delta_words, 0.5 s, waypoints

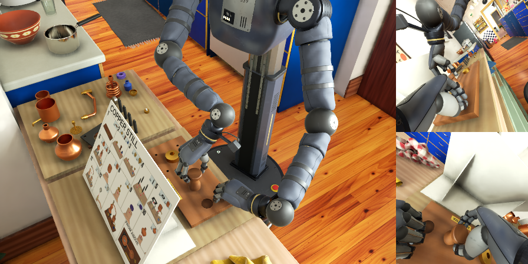R -15 864 696, 0 100 0, -89 1 -46, 42, tips 12 15 124, 23 73 125, 5 71 126, -10 42 56, -22 42 51. L 85 915 649, -38 87 33, 65 50 -58, 0, tips 15 -41 124, 21 -56 125, 4 -56 126, -12 -57 122, -27 -59 109. Base. Camera 1758, 0 70 72, 100 0 0

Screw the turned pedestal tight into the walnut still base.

R right 2 down 1 near 4 tipaway 0 open 10t503498500i500505500m501509500r500499504l501498505 L left 1 down 13 away 3 tipaway 0 open 24t498525503m500500500r500500500l500500500 B500500500
